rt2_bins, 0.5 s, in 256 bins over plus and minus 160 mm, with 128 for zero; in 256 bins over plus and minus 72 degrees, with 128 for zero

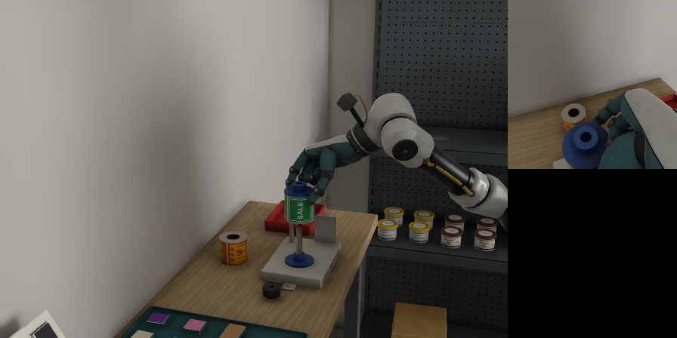R 538 -355 165, 56 22 -80, 37 -93 0, 33, tips 15 13 124, 15 79 125, 7 43 65, -10 41 58, -22 41 53. Base. Camera 861 738 589, -20 -93 -31, -98 21 -2

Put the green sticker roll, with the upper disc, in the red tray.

0 110 53 114 128 128 117 205 128 128 128 128 128 128 128 129 127 128 130 126 128 129 127 128 128 128
